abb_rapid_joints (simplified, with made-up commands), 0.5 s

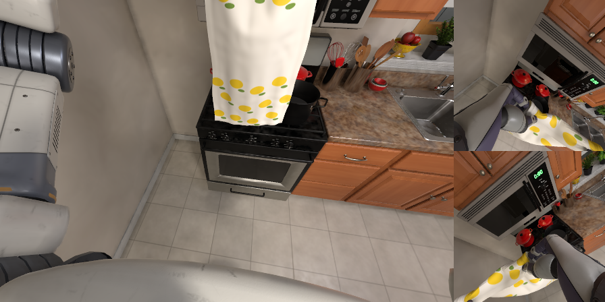R joints 103 23 -35 86 -116 102 -67, 583 -81 1670, 32 84 -45, 82 -48 -32, 0, tips 16 42 125, 23 54 127, 5 50 126, -12 47 122, -27 49 110. L joints 102 26 -33 86 65 -103 110, 584 117 1669, 32 -83 -45, -81 -49 32, 0, tips 15 -37 125, 22 -51 126, 2 -46 125, -12 -47 122, -28 -49 110. Torso joints 913. Base. Head 9 52. Camera 125 11 1618, 61 9 -78, 15 -99 0
T_ROB_R: MoveAbsJ [102.8,23.0,-35.0,85.6,-115.9,101.9,-67.2], v10, fine, tool0;
T_ROB_R: g_MoveTo 0.0;
T_ROB_R: Set_thumb [16.0,42.1,125.5];
T_ROB_R: Set_index [23.0,54.4,126.8];
T_ROB_R: Set_middle [5.2,50.4,125.7];
T_ROB_R: Set_ring [-12.5,47.5,122.0];
T_ROB_R: Set_little [-27.2,48.9,109.6];
T_ROB_L: MoveAbsJ [101.7,26.4,-32.7,85.6,65.4,-102.8,109.7], v10, fine, tool0;
T_ROB_L: g_MoveTo 0.0;
T_ROB_L: Set_thumb [15.4,-37.3,124.9];
T_ROB_L: Set_index [21.8,-50.5,125.7];
T_ROB_L: Set_middle [2.5,-46.2,124.8];
T_ROB_L: Set_ring [-12.4,-47.3,121.9];
T_ROB_L: Set_little [-27.6,-48.9,109.6];
Set_torso [912.8];
Set_base [0.0,0.0,0.0];
Set_head [8.5,51.5];

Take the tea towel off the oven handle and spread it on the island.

T_ROB_R: MoveAbsJ [102.0,23.4,-34.8,86.8,-115.9,101.9,-66.8], v20, fine, tool0;
T_ROB_R: Set_thumb [19.7,77.5,107.0];
T_ROB_R: Set_index [18.6,31.7,116.6];
T_ROB_R: Set_middle [5.1,40.9,120.7];
T_ROB_R: Set_ring [-12.5,47.4,122.0];
T_ROB_R: Set_little [-27.0,49.7,109.5];
T_ROB_L: MoveAbsJ [101.0,26.7,-32.6,86.7,65.5,-102.8,110.1], v20, fine, tool0;
T_ROB_L: Set_thumb [19.0,-71.5,108.0];
T_ROB_L: Set_index [18.5,-29.5,115.9];
T_ROB_L: Set_middle [4.5,-38.4,120.0];
T_ROB_L: Set_ring [-12.4,-47.4,121.9];
T_ROB_L: Set_little [-27.9,-49.8,109.5];
Set_torso [923.7];
